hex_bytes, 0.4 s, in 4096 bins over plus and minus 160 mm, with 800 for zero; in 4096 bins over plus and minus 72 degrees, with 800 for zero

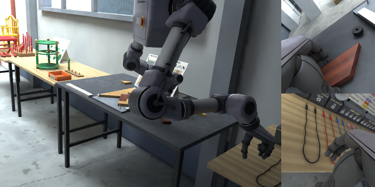R 445 468 830, 0 100 0, 97 0 23, 56, tips 15 11 124, 24 82 125, 5 82 125, -11 40 66, -27 38 59. L 144 595 1505, -5 100 -5, 66 7 75, 52, tips 15 -13 125, 24 -81 125, 5 -79 125, -11 -40 66, -27 -38 59. Base. Camera 613, 2 30 95, 100 -7 0

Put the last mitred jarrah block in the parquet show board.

8008008008008008006A08008008008008008008008008008008008008008008008017FF7FA800800800AFC80A72B7DF7F486D7EE8008617E98008097DF8048027DB800800800
